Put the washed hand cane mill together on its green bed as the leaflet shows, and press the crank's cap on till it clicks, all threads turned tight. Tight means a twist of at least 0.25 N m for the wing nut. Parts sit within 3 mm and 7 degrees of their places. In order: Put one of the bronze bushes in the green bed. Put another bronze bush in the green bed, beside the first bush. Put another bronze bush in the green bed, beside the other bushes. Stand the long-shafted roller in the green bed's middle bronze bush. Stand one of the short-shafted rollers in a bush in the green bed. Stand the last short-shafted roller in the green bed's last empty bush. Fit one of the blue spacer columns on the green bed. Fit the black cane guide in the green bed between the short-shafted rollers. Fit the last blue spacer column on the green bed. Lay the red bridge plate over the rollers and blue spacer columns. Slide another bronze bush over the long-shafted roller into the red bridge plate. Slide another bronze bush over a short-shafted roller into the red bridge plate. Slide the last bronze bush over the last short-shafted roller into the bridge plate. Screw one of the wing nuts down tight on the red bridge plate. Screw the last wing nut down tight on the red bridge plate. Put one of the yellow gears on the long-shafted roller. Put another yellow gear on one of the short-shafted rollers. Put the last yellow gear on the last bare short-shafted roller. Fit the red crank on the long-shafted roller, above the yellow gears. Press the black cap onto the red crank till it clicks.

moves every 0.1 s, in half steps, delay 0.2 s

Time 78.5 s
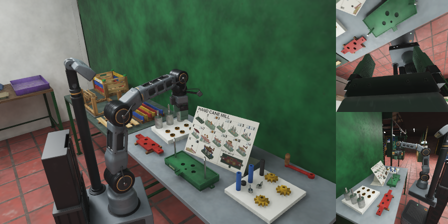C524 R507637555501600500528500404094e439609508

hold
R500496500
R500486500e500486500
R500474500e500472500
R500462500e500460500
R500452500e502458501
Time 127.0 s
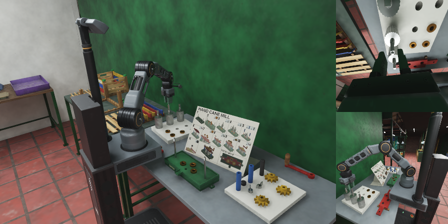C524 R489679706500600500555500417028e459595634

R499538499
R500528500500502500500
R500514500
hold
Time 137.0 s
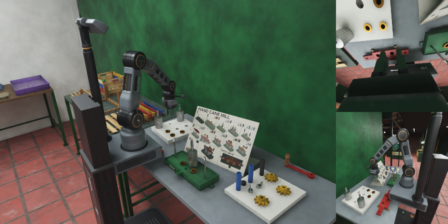C524 R491677650500600499557499418023e450573598

R448510604503500500504
R448508604
R451508601500500500505
R453508598
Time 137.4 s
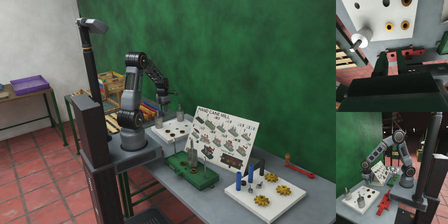C524 R480679671500600499557499418023e451577610

R462512579
R475514552
R486512528
R495508512
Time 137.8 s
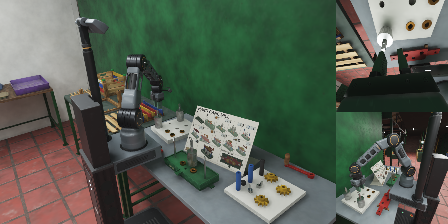C524 R470680691500600499557499418028e450584623

hold
hold
hold
hold
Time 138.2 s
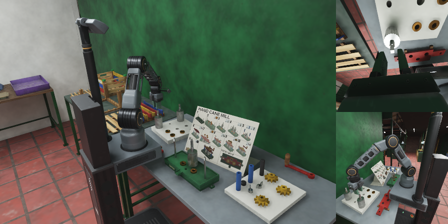C524 R468682694500600499557499418028e449586626

R501512499500506500500
R500526497500512500500
R499540499500514500500
R499544499500510500500
R499538499500506500500
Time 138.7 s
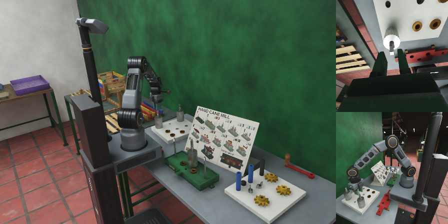C524 R468685694500600499553499415028e450586627

R500526500
R500514500
hold
hold
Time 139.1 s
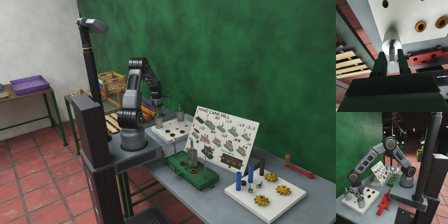C524 R468692694500600499549499413028e451589630

R500498500501500501472
hold
hold
hold
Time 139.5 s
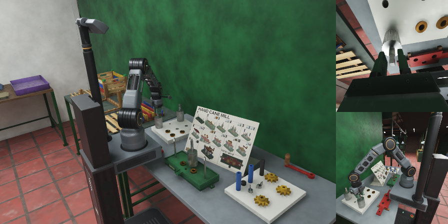C524 R468693694500600500549500413028e451589630

hold
hold
R500500500
hold
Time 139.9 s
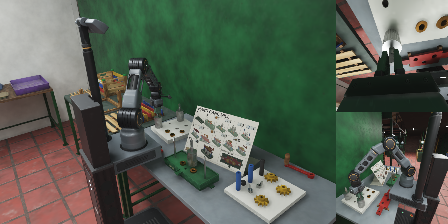C524 R468693694499600500549500413011e451589630

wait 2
R500490500
R500476500
R500458500
R503440497501500499500
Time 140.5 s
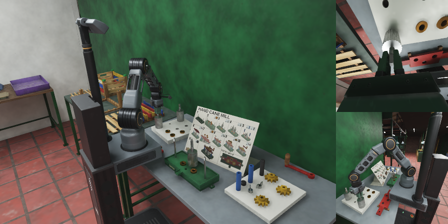C524 R468693694499600500549500413011e451589630

R509434478501498499500
R517424456501496499500
R526434429500494500500
R533452412500492500500
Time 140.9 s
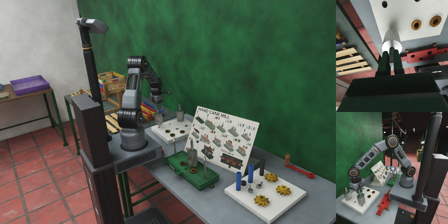C524 R469683691500600500550500413011e450585625

R537468402500490500500
R538468403500490500500
R537466401500490500500
R537466401500492500500
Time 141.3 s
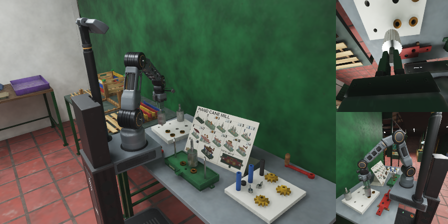C524 R476675673500600500555500416011e449577610

R538466403500492500500
R538466403500490500500
R538466403500490500500
R538466403500490500500
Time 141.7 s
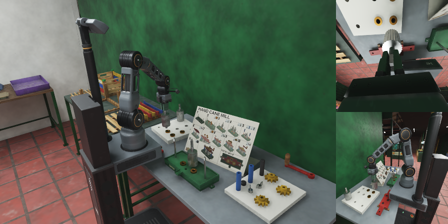C524 R484670652500600500560500420011e446572595

R537468404500492500500
R537468404500492500500
R538466403500490500500
R540466404500490500500
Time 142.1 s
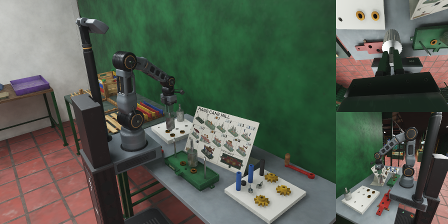C524 R492665632500600500565500424011e440570583

R540466404500490500500
R538466406500490500500
R533466403500492497500
R527466401500492497500
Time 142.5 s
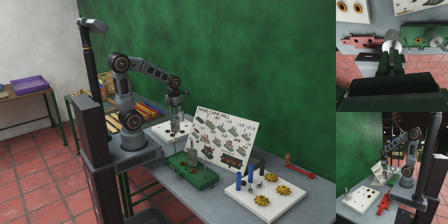C524 R501659611499600500571501429011e433571578

R515474399500490500500
R507482396500490500500
R500498398500492500500
R498514402500492500500
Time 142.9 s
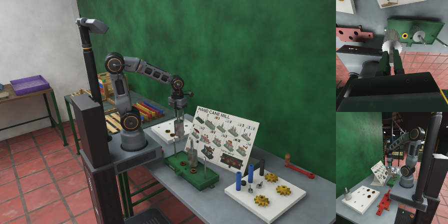C524 R505655590500600500575500434011e428571579

R500540422500494500500
R501558445500496500500
R498562472
R498554490499498501500
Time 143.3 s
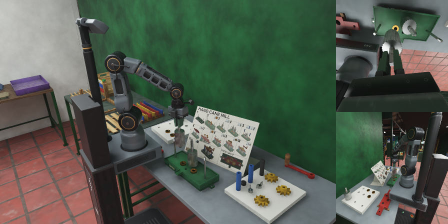C524 R505663571501600500579499438011e429571582

R500548500
R500544500
R500532500
R500518500
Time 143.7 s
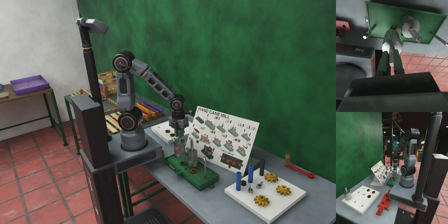C524 R505676569501600499579499439011e439570580

R499504501
hold
hold
hold
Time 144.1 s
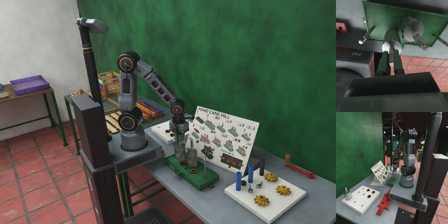C524 R505682569500600500579500439011e446571579

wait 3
R505492497
R511496497
R514500496
R510502498
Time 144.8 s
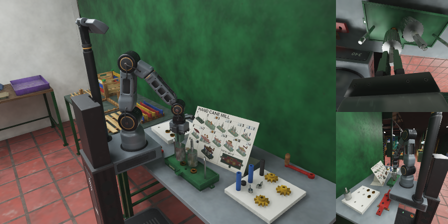C524 R505682568500600500579500439011e446571579

R504502498
R503502500
R500498500
hold
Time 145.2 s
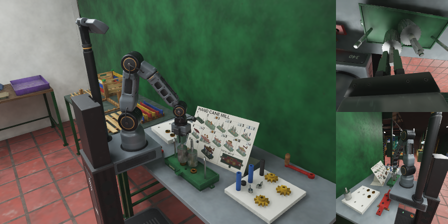C524 R507685568500600500579500439011e450571579

hold
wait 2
R499498501
R499506501
R500512500
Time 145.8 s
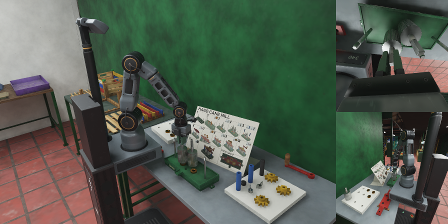C524 R507685568500600500579500439011e451572578

R499508499
R499500499
hold
hold
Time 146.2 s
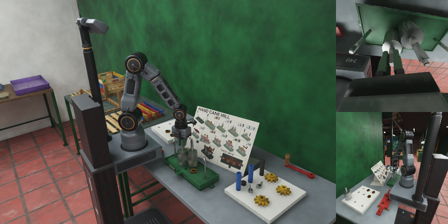C524 R507689568500600500579500439011e455572578

R500502500500500500510
R500502500500500500508
hold
hold
hold
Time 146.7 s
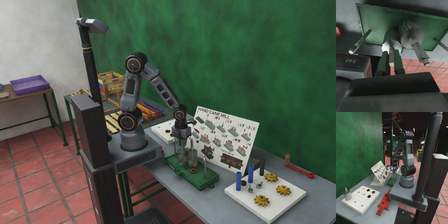C524 R507689568500600500579500439017e455572578

hold
R499494501
R499484501
R500472500
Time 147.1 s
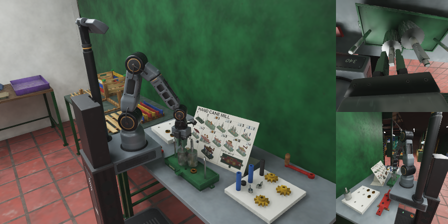C524 R507690568500600500579500439019e455573578

R500462500
R502456513
R505454537500502500500
R505464566500504500500
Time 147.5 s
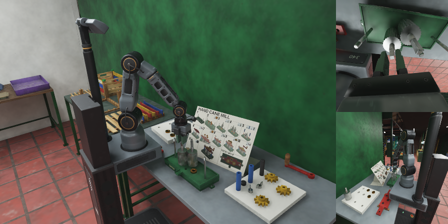C524 R507683568500600500579500439019e450571579

R507482592500506500500
R505496606500506500500
R504500610500506500500
R502500609503506500500
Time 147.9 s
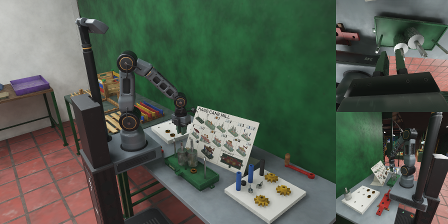C524 R508677584501600499577499436019e444571581

R501500610503508500500
R501500610501508501500
R501502610501506501500
R501502610500506500500
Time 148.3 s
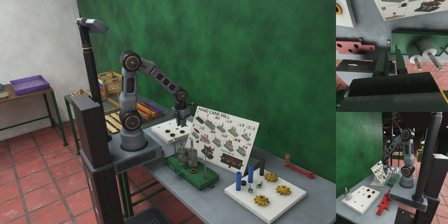C524 R509677607501600499574499433019e447571584

R502500612501506499500
R502500612503506500500
R502502612501508501500
R501504613501508501500
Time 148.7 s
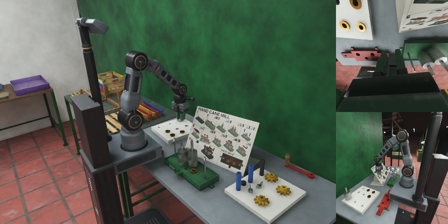C524 R509677631501600499571499429019e454573592

R501506613501506499500
R502506612501506499503
R502506612501508501500
R501506613501508501504
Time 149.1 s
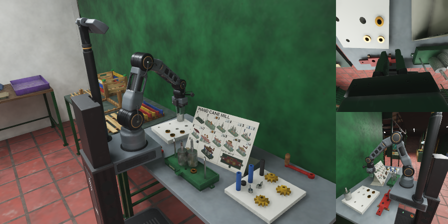C524 R509677654501600499567499426019e460577603

R501508613501506499500
R501508613501506499500
R504506613501506501500
R504506613501508501503
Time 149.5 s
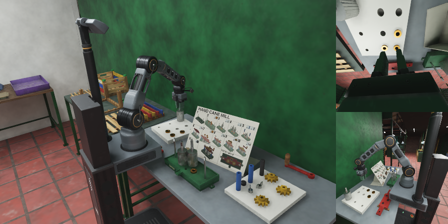C524 R509678678501600499563499423023e464585617

R503508615501508499500
R501508610501506499500
R502508603501506501500
R504510583
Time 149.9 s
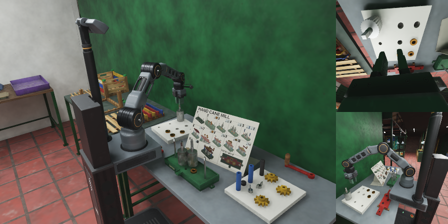C524 R509679701500600499559499419026e468597631

R503514556501504499500
R500514530501502499500
R501508511
hold
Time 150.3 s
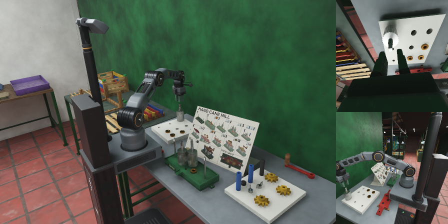C524 R509681717500600499556499417026e470613643

hold
hold
hold
R500512500500506500500
R499526499500512500500
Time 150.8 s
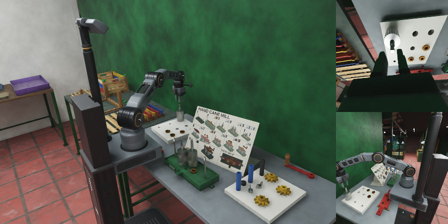C524 R510682717500600500557500418026e470615644

R500540497500512500500
R500546497500510500500
R500540497500506500500
R500526500
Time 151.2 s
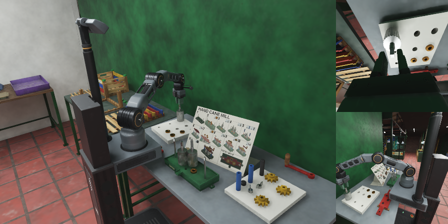C524 R510688717500600500551500414026e471616644

R500512500
hold
R500500500
R500500500500500500474
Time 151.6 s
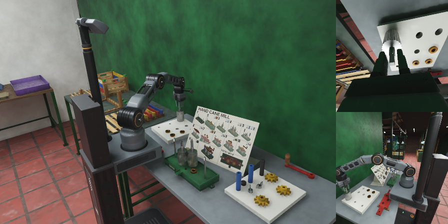C524 R509693717500600500549500413026e471619645

hold
hold
hold
hold
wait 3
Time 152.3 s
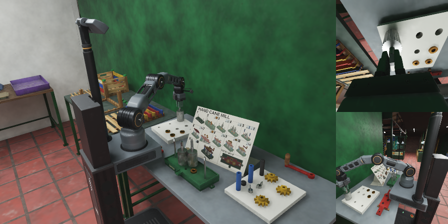C524 R510693717500600500549500413011e471619645

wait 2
R500488500
R500476500
R500458500
R500438497
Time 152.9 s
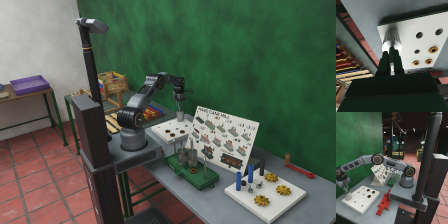C524 R510693717500600500549500413011e471618645

R501426477
R503414452501498499500
R504422420500494500500
R504438399500492500500
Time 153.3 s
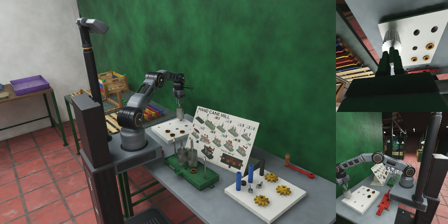C524 R509686717500600499549500413011e470613643

R505454389500494500500
R506450391500494500500
R505448392500492500500
R505450392500492500500
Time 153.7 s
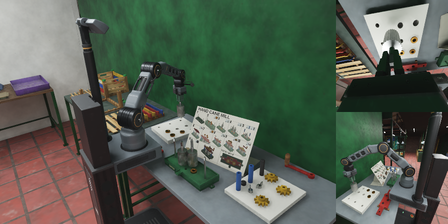C524 R511674697500600500553500415011e467594629

R505452392500492500500
R505452392500494500500
R506452393500494500500
R506452393500492500500
